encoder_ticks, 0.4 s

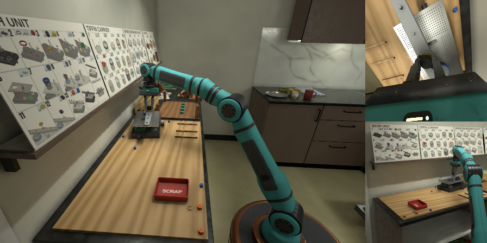R joints 33 30 52 8 101 64, 798 -449 173, 2 15 -99, 99 -11 0, 29. Camera 574 646 579, 1 -91 -42, -100 -2 2
2427,2389,2644,2137,3198,2778,29

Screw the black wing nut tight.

2429,2354,2701,2142,3106,3254,20
